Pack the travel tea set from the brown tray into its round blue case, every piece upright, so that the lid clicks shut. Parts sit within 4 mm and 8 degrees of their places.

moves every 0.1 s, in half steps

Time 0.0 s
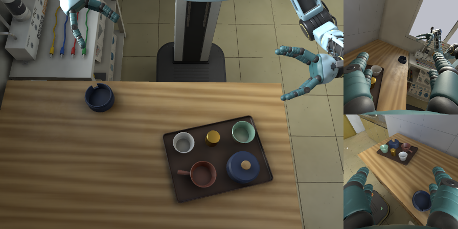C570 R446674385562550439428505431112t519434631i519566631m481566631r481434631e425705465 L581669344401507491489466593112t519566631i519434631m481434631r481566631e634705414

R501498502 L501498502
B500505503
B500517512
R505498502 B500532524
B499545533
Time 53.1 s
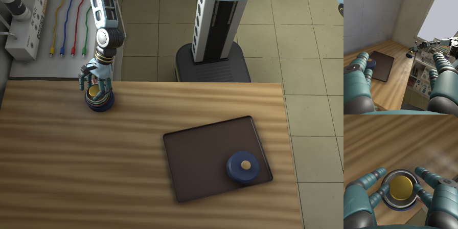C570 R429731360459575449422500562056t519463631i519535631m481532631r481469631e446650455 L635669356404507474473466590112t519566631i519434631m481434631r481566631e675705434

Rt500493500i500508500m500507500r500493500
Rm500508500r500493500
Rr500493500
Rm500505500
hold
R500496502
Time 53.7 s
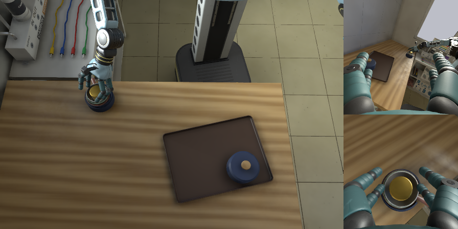C570 R429731360459575449422500562065t519459631i519541631m481540631r481460631e446651454 L635669356404507474473466590112t519566631i519434631m481434631r481566631e675705434

R500488502
R501474504
R501458504
R500446502
R500454502
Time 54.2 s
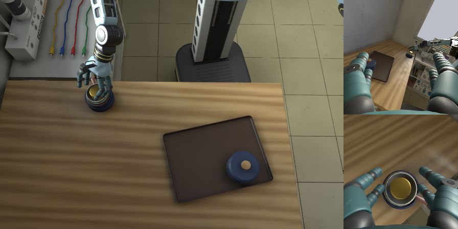C570 R429726361459575449422500562065t519459631i519541631m481541631r481459630e447649456 L635669356404507474473466590112t519566631i519434631m481434631r481566631e675705434

hold
hold
hold
hold
hold
R523498491500496500500t500505500i500495500m500495500r500506500
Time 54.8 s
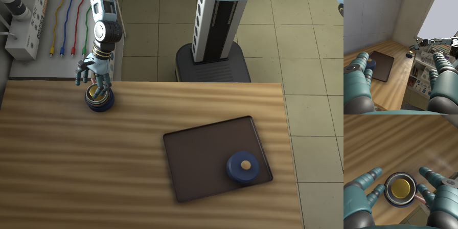C570 R429723360459575449422500562065t519459631i519541631m481541631r481459630e448648457 L635669356404507474473466590112t519566631i519434631m481434631r481566631e675705434

R547498478500492500500e494516479
R582500459502486500500t500505500i500495500m500495500e488522462
R605500446502482500500t500505500i500495500m500495500r500505500e485528448
R622500439504480497500t500505500i500495500m500495500r500504500
R632500435504478497500i500494500m500494500r500506500
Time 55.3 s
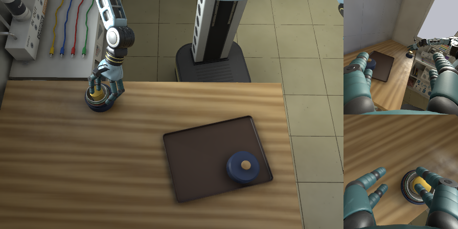C570 R441723354463576447418499557053t519466631i519535631m481535631r481466631e445651450 L635669356404507474473466590112t519566631i519434631m481434631r481566631e675705434

R633498432504478499500t500512497i500480496m500480496r500519496
R635500432502476500500t500505499i500493499m500493499r500506499
R635500432502476500500t500498501i500503501m500503501r500497501
R636500434502476498500t500494502i500509502m500509502
R636500434504478497500
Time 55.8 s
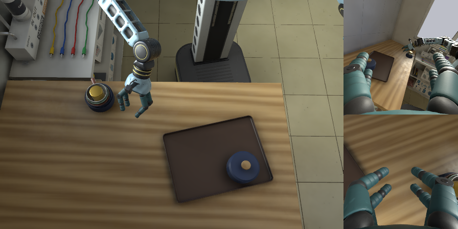C570 R470723339472578443409498542042t519470631i519528631m481529631r481472631e445659431 L635669356404507474473466590112t519566631i519434631m481434631r481566631e675705434

R636498434504478497500
R636500434502476500500
R636500434502476500500e545536389
R636500434502476500500
R635498432502476498500
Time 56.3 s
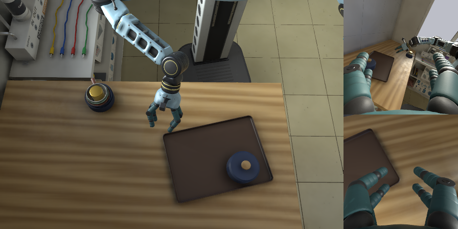C570 R497724325482579442404498528046t519469631i519531631m481531631r481469631e452667409 L635669356404507474473466590112t519566631i519434631m481434631r481566631e676705434

R636498434502478498500
R636498434502478498500
R636498434502476500500
R636500434502476498500
R636500434502476498500
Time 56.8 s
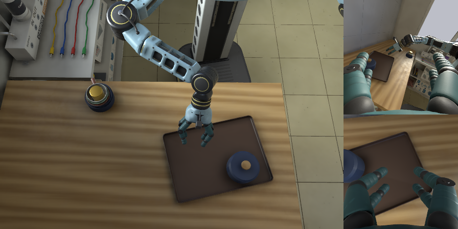C570 R523724311491581442401498513046t519469631i519531631m481531631r481469631e468672390 L635669356404507474473466590112t519566631i519434631m481434631r481566631e676705435

R636500434502476498500
R634500434502476498500
R634498434502476498500
R632498435502478498500
R628498436502478498500
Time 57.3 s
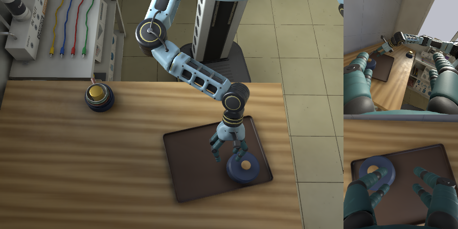C570 R550724298501583444400499497046t519469631i519531631m481531631r481469631e490674377 L635669356404507474473466590112t519566631i519434631m481434631r481566631e676705435

R610500447502482498500
R585498458500484498500
R552498475
hold
hold
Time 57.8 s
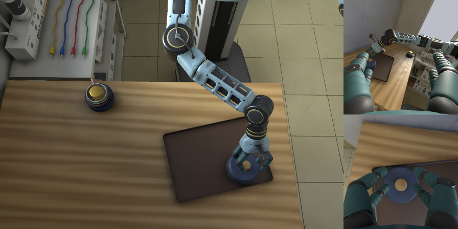C570 R566724290506583445401499488046t519469631i519531631m481531631r481469631e507674373 L636669356404507474473466590112t519566631i519434631m481434631r481566631e676705435

hold
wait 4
R496498501
hold
hold
hold
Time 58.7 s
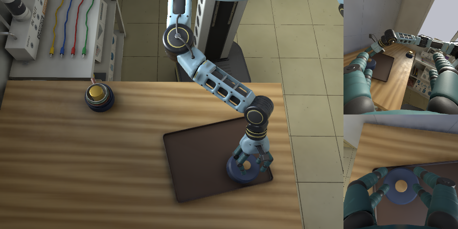C570 R566724290507583445401500487046t519469631i519531631m481531631r481469631e507674373 L635669356404507474473466590112t519566631i519434631m481434631r481566631e676705435

R496516503
R496534501
R496550501
R498554500
R498548502
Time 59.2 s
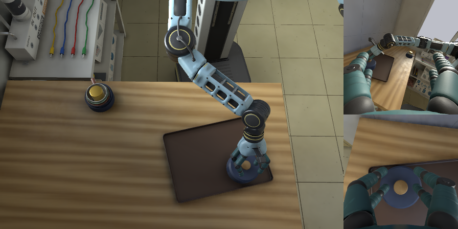C570 R566731289507583445401500487046t519469631i519531631m481531631r481469631e508676374 L635669356404507474473466590112t519566631i519434631m481434631r481566631e676705435

R498536502
R498520502
R498510502
hold
Rt500506500i500494500m500494500r500506500
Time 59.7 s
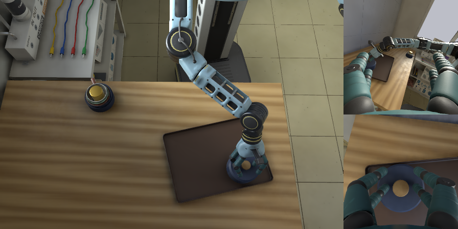C570 R566736289507583445401500487046t519469631i519531631m481531631r481469631e509678374 L635669356404507474473466590112t519566631i519434631m481434631r481566631e676705435

Rt500503499i500495499m500495499r500505499
Rt500513497i500481495m500481495r500519495
Rt500505500i500494500m500495500r500505500
Rt500504501i500496501m500497501r500503501
Rt500501500i500498500m500496500r500504500
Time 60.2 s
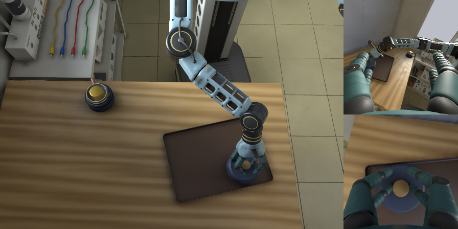C570 R566736289507583445401500487026t519478631i519520630m481523631r481477631e509679374 L635669356404507474473466590112t519566631i519434631m481434631r481566631e676705435

Rt500512496i500481493m500479493r500521493
Rt500521490i500468483m500467483r500533483
R498496502t500517493i500475487m500470485r500530485
R498482502500502500500t500491504i500515506m500501501r500499501
R495460505500504500500i500519508r500498502
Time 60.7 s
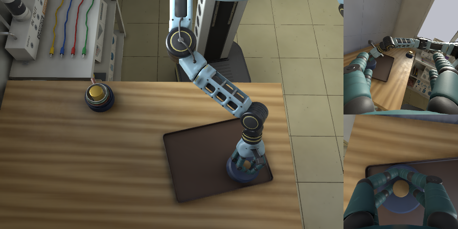C570 R566735289507583444401500488003t519487628i519507626m481521631r481480631e509678374 L635669356404507474473466590112t519566631i519434631m481434631r481566631e676705435

R485430509500510500500
R469410518500514500500
R435416533500518500500
R402438550500520500500
R376462564500522500500m500498500
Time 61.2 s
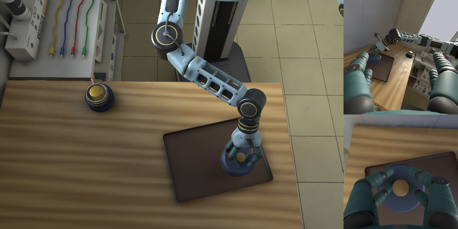C570 R556721295501583444400500498024t519480631i519520631m481522631r481478632e499673374 L636669356404507474473466590112t519566631i519434631m481434631r481566631e676705435

R365476570502522500500r500502499
R362484573502522500500
R360488573502522502500
R360490573502522502500m500498499r500503499
R360490573502522502500m500497499
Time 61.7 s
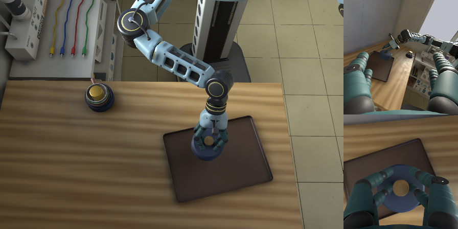C570 R529718308494582444401500512024t519480631i519520631m481522632r481478631e474671385 L635669356404507474473466590112t519566631i519434631m481434631r481566631e676705435

R360490573502522502500r500503499
R362490573502524502500
R362490573502524502500
R362490575502524500500m500497499r500503499
R362490575502522500500m500496499
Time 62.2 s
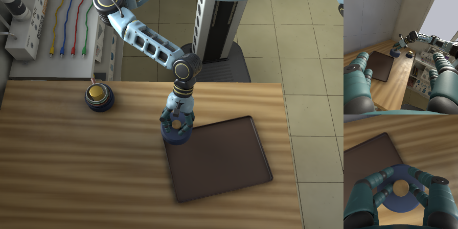C570 R502716322485583446404500527024t519480631i519520631m481521631r481479631e456667402 L635669356404507474473466590112t519566631i519434631m481434631r481566631e676705435

R362490575500522500500
R362488573500522502500r500504499
R362490575500522502500
R362488575502522502500
R362488575502522500500m500496499
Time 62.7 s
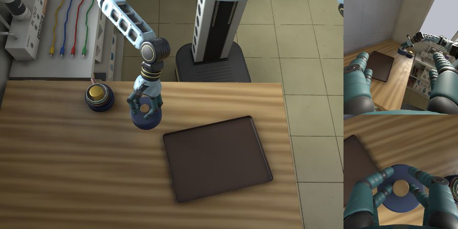C570 R475714336478583448408500540024t519480631i519520631m481521631r481479631e446660425 L635669356404507474473466590112t519566631i519434631m481434631r481566631e675705434

R362488575502522500500e486470615
R362490575500522500500e496474611
R364492574500524500500m500495499e502478604
R364494574500524500500e509476594
R364494574500522502500m500495498r500505498
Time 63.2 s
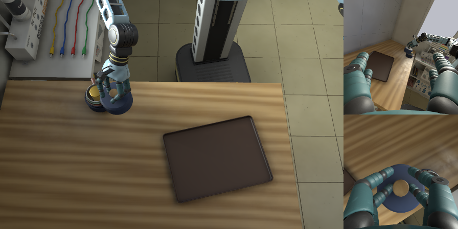C570 R448713350470583452416501554024t519480631i519520631m481521631r481479631e445654447 L635669356404507474473466590112t519566631i519434631m481434631r481566631e675705435

R369496571500522502500
R388496561500518502500
R412496548500514500500r500505499
R445496531
hold
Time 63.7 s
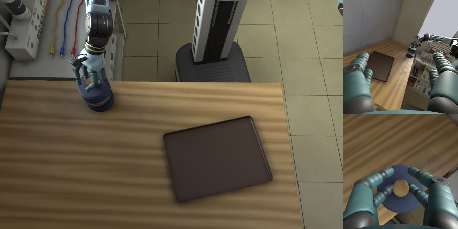C570 R430712359466583455421501561024t519480631i519520631m481521631r481479631e447651459 L635669356404507474473466590112t519566631i519434631m481434631r481566631e675705434

R489498508m500495499
R499498504500502502500
hold
Rr500505499
hold
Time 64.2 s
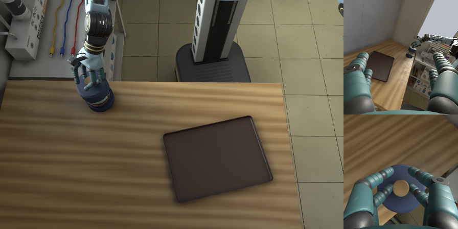C570 R428712360465583456422500563024t519480631i519520631m481521631r481479631e447650459 L635669356404507474473466590112t519566631i519434631m481434631r481566631e675705434

R500502502m500494499
R502516502498500500500
R502534502496500503500
R505550503
R503558504r500506499e495512487
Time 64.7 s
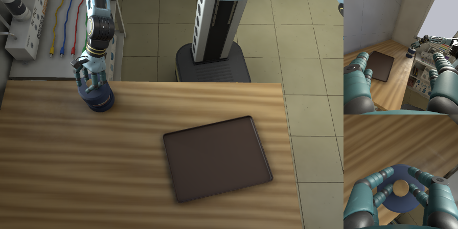C570 R429718360464582455422500563024t519480631i519520631m481521631r481479631e447651459 L635669356404507474473466590112t519566631i519434631m481434631r481566631e675705434

R503550504
R500538502
R500528502
R502522502m500494498
R500514502r500506498
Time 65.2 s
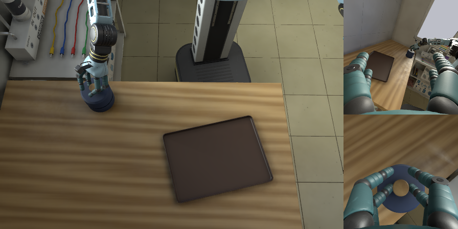C570 R429725360464582455422500562024t519480631i519520631m481521631r481479632e446652456 L635669356404507474473466590112t519566631i519434631m481434631r481566631e675705434

hold
R501502504
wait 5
R502496502
hold
hold
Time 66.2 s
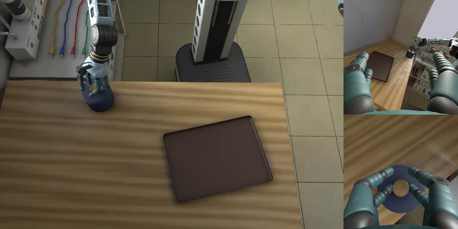C570 R429726360464582455422500563024t519480631i519520631m481521631r481479631e446652456 L635669356404507474473466590112t519566631i519434631m481434631r481566631e675705434

R502498502m500494498
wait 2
R503506504r500507498
R503512504
R500518502
R500520502r500506498
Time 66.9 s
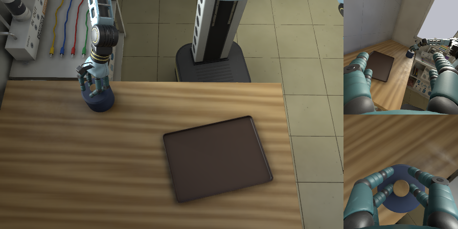C570 R429727360464581455422500563024t519480631i519520631m481521631r481480631e446652456 L635669356404507474473466590112t519566631i519434631m481434631r481566631e675705434

R500520502
Rm500493498
R500510502
R500500502m500492499
R500494502r500505499
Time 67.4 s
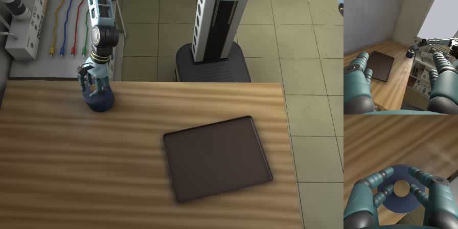C570 R429727360463581455422500563024t519480631i519520631m481522630r481480630e446652455 L635669356404507474473466590112t519566631i519434631m481434631r481566631e675705434

R500486502
R500482502m500492499r500505499
R502480502
R503482504m500492498r500506499
hold
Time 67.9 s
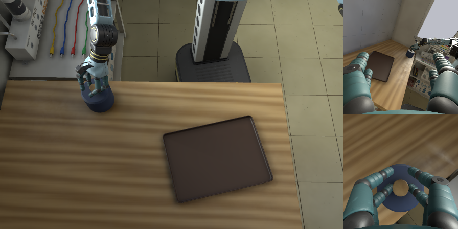C570 R429725360464582455422500563024t519480631i519520631m481520632r481478631e447652456 L635669356404507474473466590112t519566631i519434631m481434631r481566631e675705434

hold
Rr500507498
Rr500508498
hold
hold
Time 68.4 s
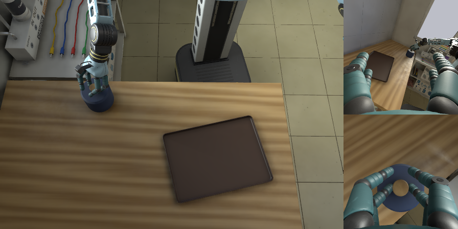C570 R429725360464582455422500563024t519480631i519520631m481520632r481479632e447652457 L635669356404507474473466590112t519566631i519434631m481434631r481566631e675705434

Rm500493497
Rr500508497
R503500504
R503504504
R503508504m500492497r500508497
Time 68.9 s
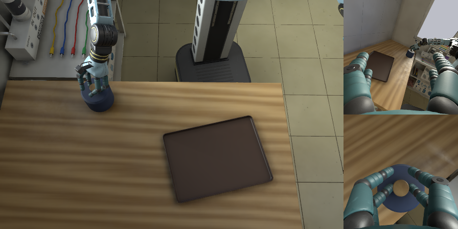C570 R429726360464582455422500562024t519480631i519520631m481521631r481479631e447652456 L635669356404507474473466590112t519566631i519434631m481434631r481566631e675705434

R503508504t500495500i500505500m500497497r500503498
Rt500485500i500515500m500509498r500491499
Rm500511499r500489499
R503498504m500512499r500487499
Rm500509501r500491500
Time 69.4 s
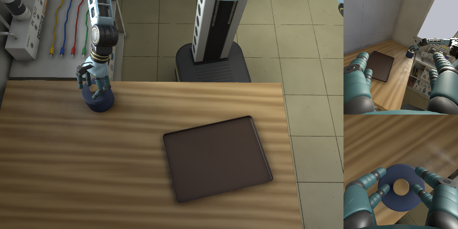C570 R429726360464581455422500563051t519466631i519533631m481530630r481470630e446652456 L635669356404507474473466590112t519566631i519434631m481434631r481566631e675705434

Rm500505501r500495501
R500498502
R502480502
R503458505
R514430518e511492533
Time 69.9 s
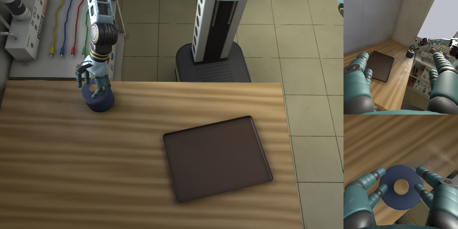C570 R429724360464582455422500563054t519465631i519535631m481535631r481465631e447651457 L635669356404507474473466590112t519566631i519434631m481434631r481566631e675705434

R525408532e517490556
R538398547
R546400558
R544416554
R536436546
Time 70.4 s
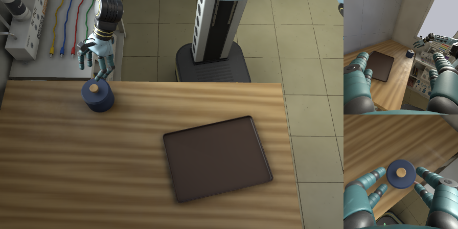C570 R436706368464581454422500563054t519465631i519535631m481535631r481465631e451649469 L635669356404507474473466590112t519566631i519434631m481434631r481566631e675705434

R522462530
R512480518
hold
hold
hold
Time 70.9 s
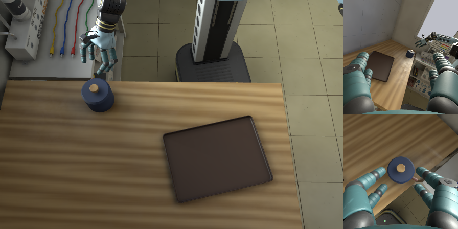C570 R438702372464582455422500563054t519465631i519535631m481535631r481465631e454647473 L635669356404507474473466590112t519566631i519434631m481434631r481566631e675705434

hold
hold
hold
hold
hold
